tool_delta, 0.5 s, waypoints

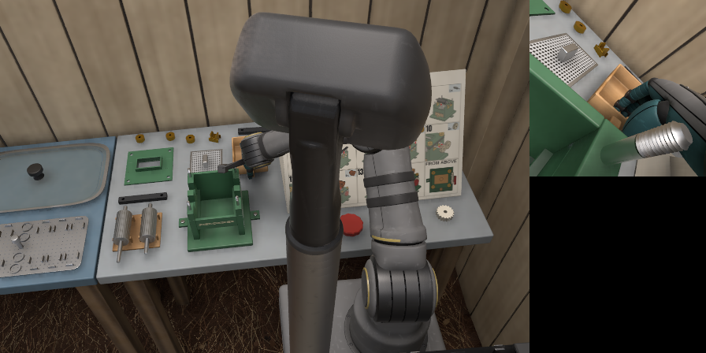R -85 920 840, -6 100 5, -8 -5 100, 23, tips 13 21 104, 17 56 105, 3 57 105. Base. Camera 956, -4 75 66, 100 5 0

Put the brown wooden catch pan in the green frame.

R500500500500500500485t501517496i500488497m500495498 B500500500
